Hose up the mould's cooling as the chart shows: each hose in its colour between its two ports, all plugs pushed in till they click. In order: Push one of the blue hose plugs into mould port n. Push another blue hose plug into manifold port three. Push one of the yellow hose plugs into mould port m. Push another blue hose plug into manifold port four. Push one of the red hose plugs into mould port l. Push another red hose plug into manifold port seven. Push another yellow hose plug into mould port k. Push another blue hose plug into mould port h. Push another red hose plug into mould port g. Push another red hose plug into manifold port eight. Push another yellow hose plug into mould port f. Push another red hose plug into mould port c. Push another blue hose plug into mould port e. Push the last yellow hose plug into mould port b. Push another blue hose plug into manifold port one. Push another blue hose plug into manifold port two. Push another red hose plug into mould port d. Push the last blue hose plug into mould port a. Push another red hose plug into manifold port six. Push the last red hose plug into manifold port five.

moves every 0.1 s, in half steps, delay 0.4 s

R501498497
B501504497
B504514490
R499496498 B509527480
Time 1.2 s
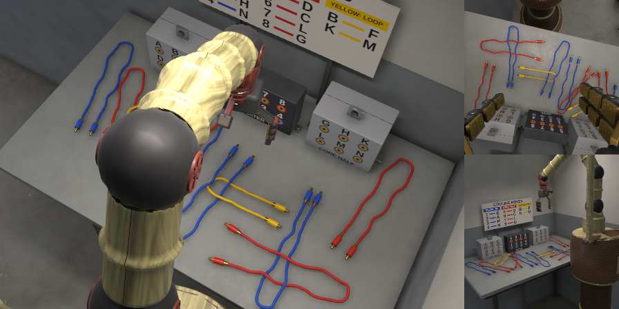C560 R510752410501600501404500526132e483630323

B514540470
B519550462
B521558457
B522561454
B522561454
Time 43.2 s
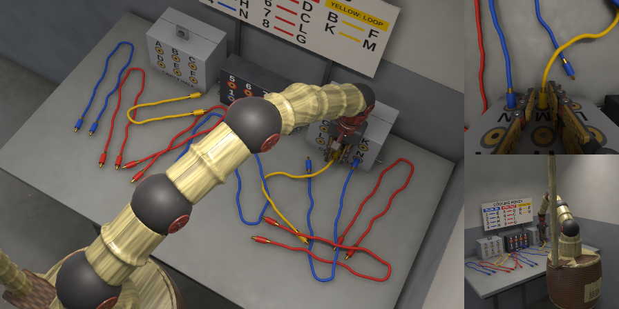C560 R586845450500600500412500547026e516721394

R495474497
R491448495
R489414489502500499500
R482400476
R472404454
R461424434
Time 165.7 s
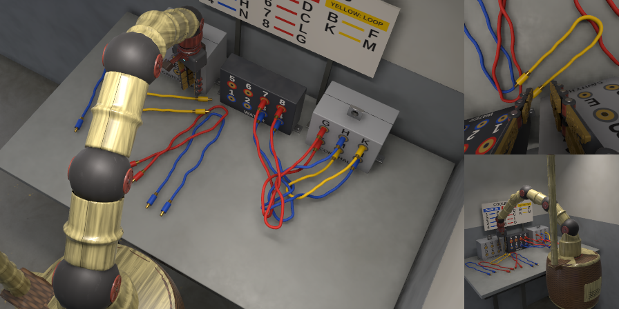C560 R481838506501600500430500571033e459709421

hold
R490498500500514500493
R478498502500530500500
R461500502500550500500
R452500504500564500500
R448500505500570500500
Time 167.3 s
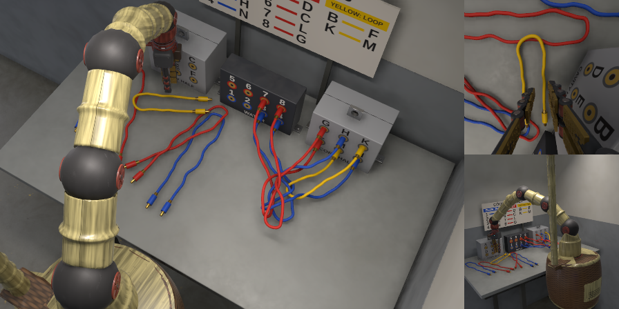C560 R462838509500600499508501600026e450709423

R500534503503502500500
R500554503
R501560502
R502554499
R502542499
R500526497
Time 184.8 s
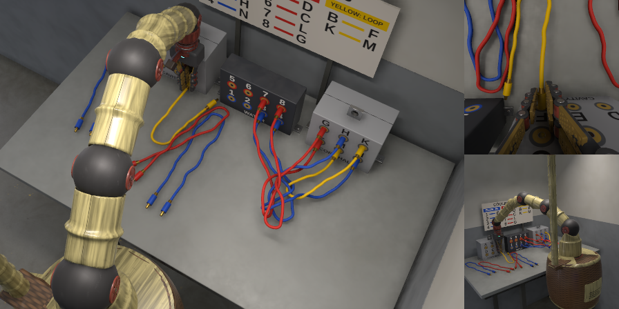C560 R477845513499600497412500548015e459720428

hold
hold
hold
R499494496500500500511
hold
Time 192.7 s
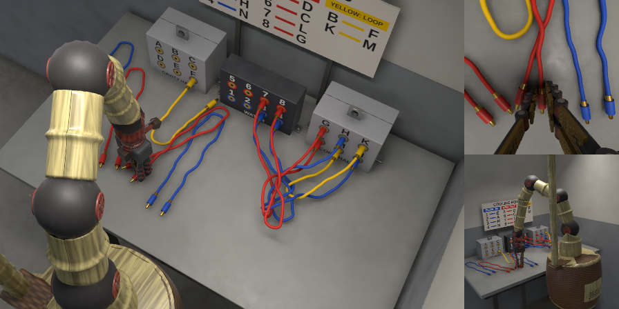C560 R444856443500600501576500435016e441691400

R501478494493500508500
R501450494487500513500
R500410497479500519500
R500386497473500524500
R503372508471512528500
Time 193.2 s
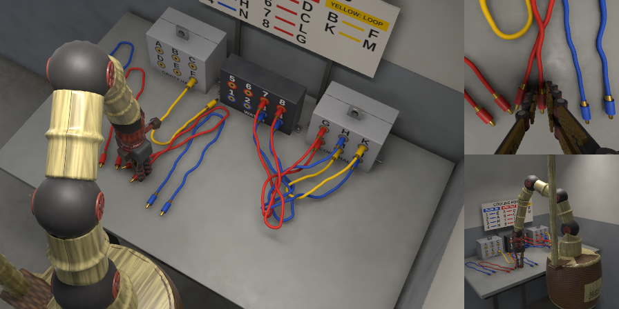C560 R444856443500600500576500435015e441691400

R506378518472530529500
R514398537480554523500
R519424551487574515500
R524450557493584508500
R527468560498588501500
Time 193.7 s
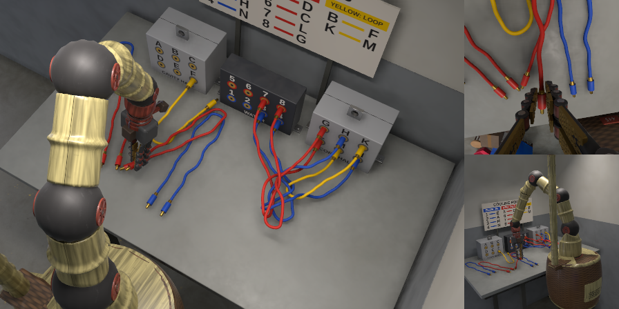C560 R445835443484597484574501433015e446683393

R526484559502590496500
R527490560501588492500
R527496557498588491500
R528496559497588490500
R528498559497588490500
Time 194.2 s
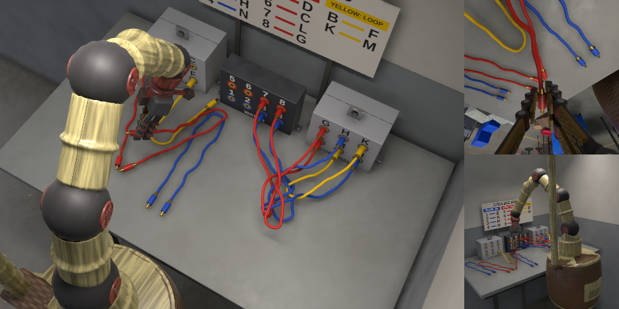C560 R449819454464593489529500404015e454680390

R528496559495588491500
R528496559494588492500
R527496557494588492500
R529498556492586493500
R527498555491584495500
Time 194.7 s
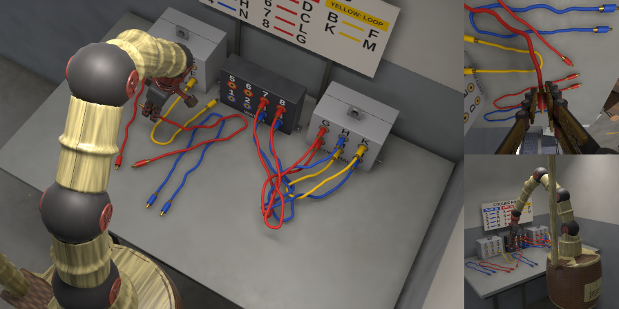C560 R455818469471595513455499411015e454678388

R529500556490586497500
R528502559490588497500
R528508559487588500500
R528516559483584501500
R525534552481562505500
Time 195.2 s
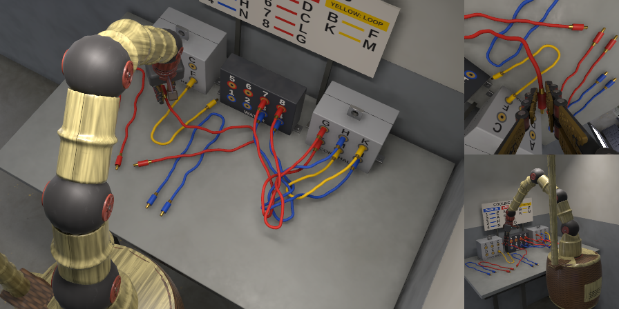C560 R463818486492597521404498474015e451680395

R522548541481534508500
R519542531486514508500
R517522525494504505500
R510504513498502501500
R503498500500500500500
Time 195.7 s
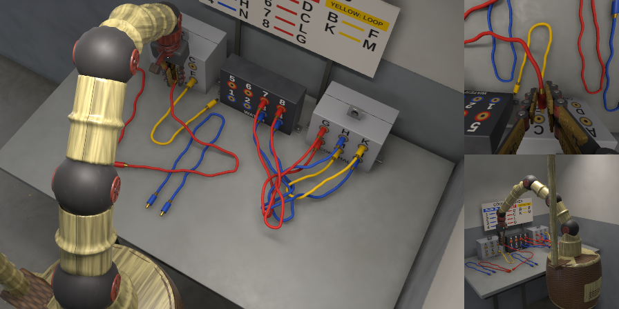C560 R470822501503600509409499542015e452693410

hold
hold
hold
hold
hold
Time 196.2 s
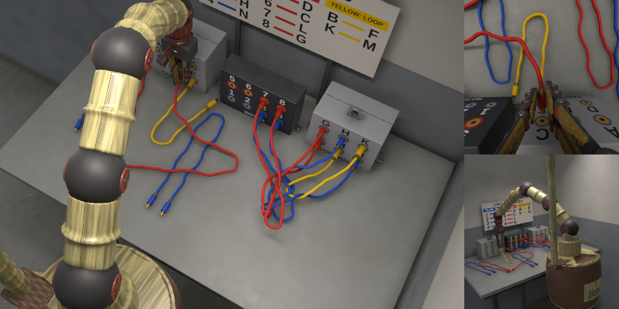C560 R473829507500600501412499548015e455703418

hold
hold
hold
hold
hold
R505492503500502500500
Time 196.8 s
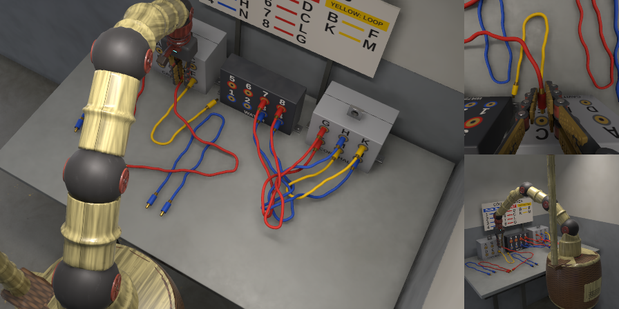C560 R473829507500600501412499547015e455703419

R510488510499504498500
R513488513
R509492511
R505496506
R504496505
R504496502
R505494503
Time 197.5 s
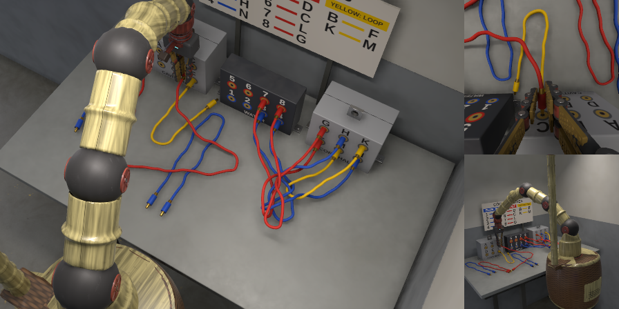C560 R475828509501600500413500549015e455704420

hold
hold
hold
R505494506
R510494513
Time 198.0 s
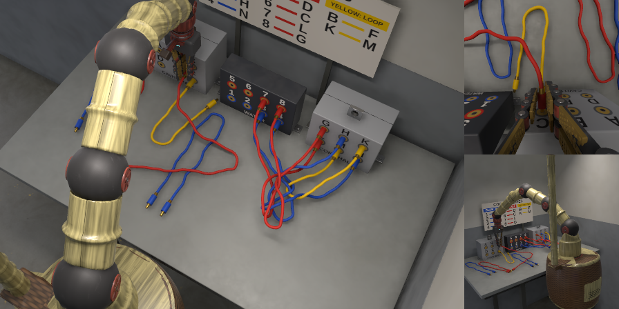C560 R476828511500600500413500549015e456706421

R514492522
R517490525
R517490525
R512492519
R504492505
R499494496
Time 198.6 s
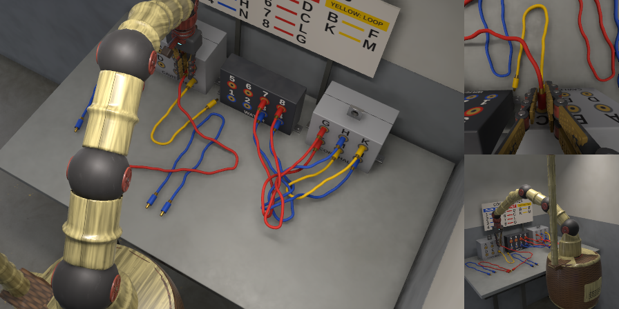C560 R476828512500600499413500549015e457708422

R499494493
hold
hold
R501494494500500500511
hold
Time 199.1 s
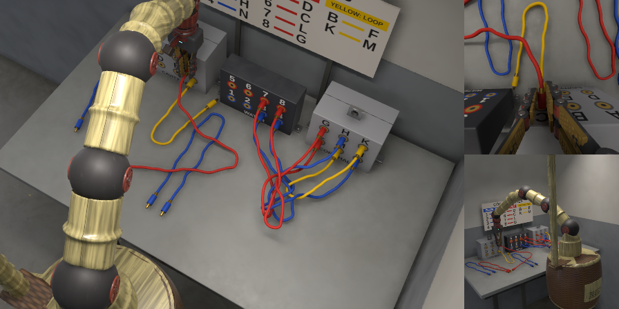C560 R477828513500600499413500549015e457709423

hold
R499494496502502499500
hold
hold
hold
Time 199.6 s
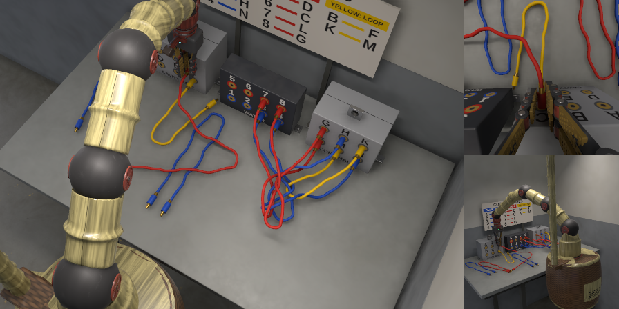C560 R477828513500600500412500548015e457708422

hold
R500474497
R497450490498498501500
R485426468
R470426439
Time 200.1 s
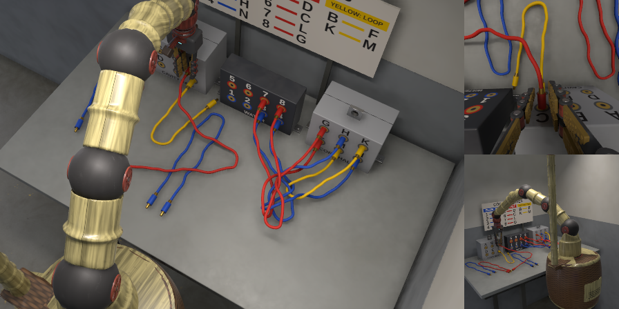C560 R477828513500600501413500549026e457707422

R454442414
R444470399500496500500
R434494396498478501500
R429502409498456501500
R426506431498430501500
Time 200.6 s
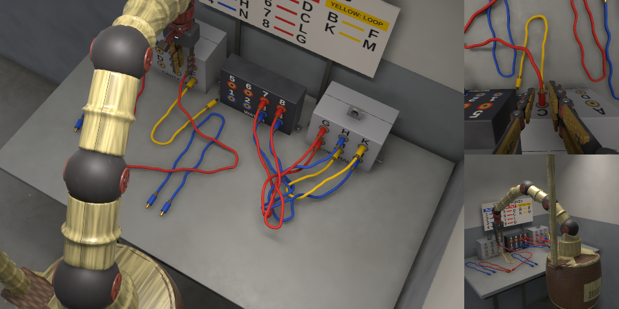C560 R474817508500600500412500548026e454698415

R427508453498412501500
R432510472498402501500
R438512482498402501500
R444510490498402501500
R445508492498402501500
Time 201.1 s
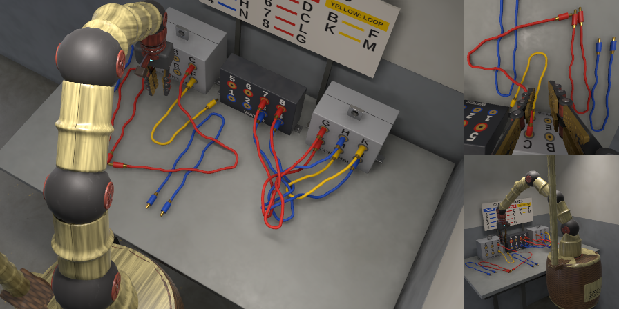C560 R459814487500600501404500530026e446683400

R447508493501402502500
R448508495501402502500
R449510497500402503500
R448510498500400503500
R448510498501400502500
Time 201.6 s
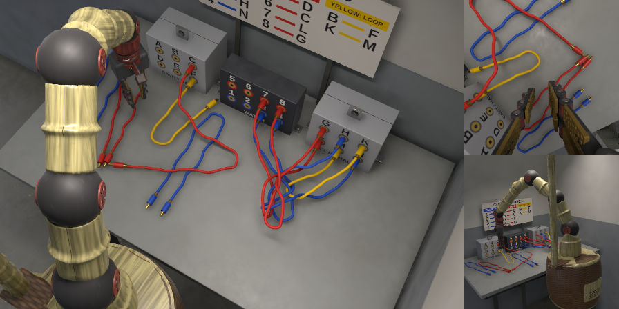C560 R441818482500600500419500441026e439683399

R448508498501402502500
R448510498501402502500
R448514498501402502500
R449520497501402502500
R449526497501402502500
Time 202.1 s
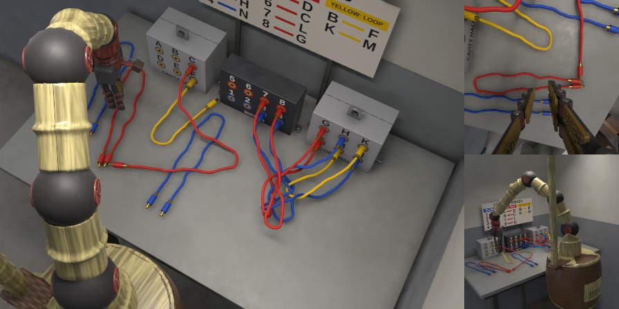C560 R428821481500600500493500400026e433684401

R449538497500400503500
R450550498500406503500
R462562497501430502500
R478568497501456502500
R491558495501480502500
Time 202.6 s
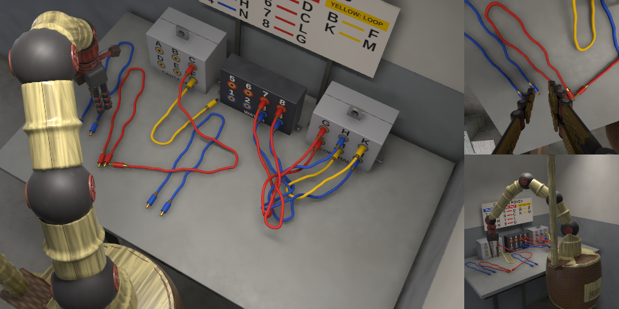C560 R414826482500600500571500429026e426687403

R499538496
R502516496
hold
hold
hold
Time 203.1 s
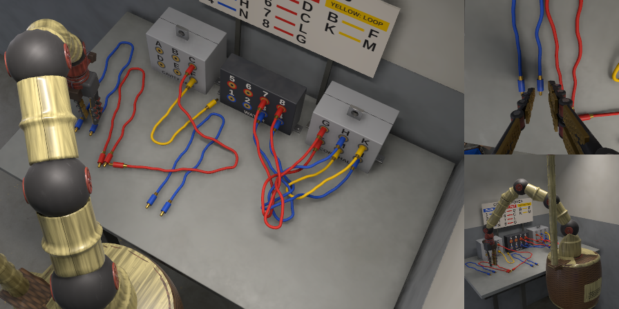C560 R406842482500600499597500476026e421696411

hold
R501510504
R500522510502502499500
R500536510
R499538508502502499500
